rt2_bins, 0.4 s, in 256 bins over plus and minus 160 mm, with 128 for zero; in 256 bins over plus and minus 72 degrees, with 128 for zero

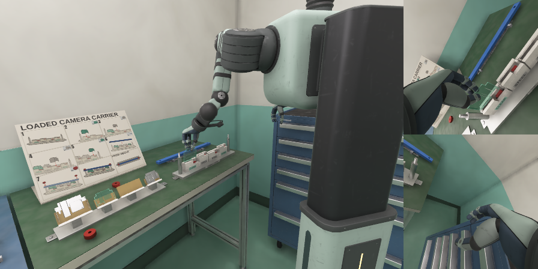R 447 -153 181, 0 0 -100, 100 0 0, 46, tips 13 10 105, 20 69 105, 5 68 105, -8 34 56. L 369 320 109, 0 14 -99, -85 -52 -8, 1, tips 13 -32 104, 20 -46 105, 5 -45 105, -8 -35 50. Base. Camera -467 443 391, 95 -20 -25, -22 -98 -4

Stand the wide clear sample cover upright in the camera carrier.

0 128 128 128 128 128 128 110 128 128 128 128 128 128 128 128 128 128 128 128 129 127 124 126 127 128 254 128 128 128 128 128 128 128 128 128 128 128 128 128 128 128
